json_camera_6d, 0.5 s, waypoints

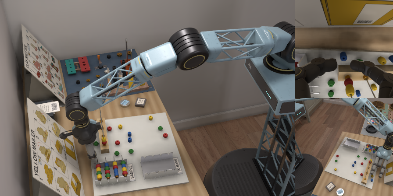R -235 216 1608, 10 66 75, -25 -71 66, 25, tips 0 -26 158, 30 125 156, 0 23 160, -30 125 156. Camera 1228, 0 -77 -63
{"arm": {"position": [-0.235, 0.216, 1.608], "rotation": [-0.964, 0.252, -0.090, -0.247, -0.709, 0.660], "gripper": 0.025, "thumb": [0.000, -0.026, 0.158], "index": [0.030, 0.125, 0.156], "middle": [0.000, 0.023, 0.160], "ring": [-0.030, 0.125, 0.156]}}

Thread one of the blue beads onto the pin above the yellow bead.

{"arm": {"position": [-0.236, 0.219, 1.611], "rotation": [-0.970, 0.233, -0.074, -0.222, -0.712, 0.666], "gripper": 0.026, "thumb": [0.000, -0.026, 0.158], "index": [0.030, 0.125, 0.157], "middle": [0.000, 0.023, 0.160], "ring": [-0.030, 0.124, 0.157]}}
